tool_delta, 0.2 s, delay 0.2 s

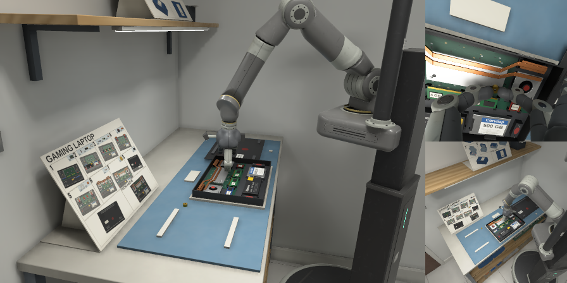R 73 550 1304, 0 100 7, 3 -7 100, 7, tips 0 -17 159, 30 126 155, 0 13 161, -30 126 155. Base. Camera 593, 1 32 95, 100 -2 0

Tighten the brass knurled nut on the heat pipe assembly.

R498499501499493602493t500521486i500500500m500467473r500500500 B500500500
